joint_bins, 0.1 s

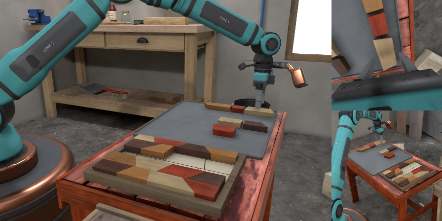R joints -33 44 71 0 65 37, 868 529 613, 0 0 -100, 7 100 0, 67. Camera 939 -603 926, -36 88 -30, 93 38 -1

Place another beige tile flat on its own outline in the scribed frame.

128 128 128 128 127 128 155
